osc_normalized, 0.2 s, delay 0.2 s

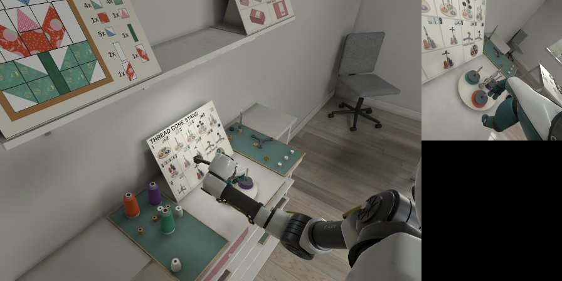R 455 -490 138, -1 0 -100, 5 -100 0, 43, tips 15 18 124, 24 76 125, 6 76 125, -10 40 66, -21 39 59. Base. Camera 146 213 941, 39 -69 -61, -87 -49 1

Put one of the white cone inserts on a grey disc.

[0.009, 0.133, -0.008, -0.002, 0.005, 0.232, 0.10, 0.000, 0.000, 0.000, 0.000, 0.007, 0.000, 0.000, 0.000, 0.000, 0.000, 0.000, 0.000, 0.000, 0.000, 0.000, 0.000, 0.000, 0.000]
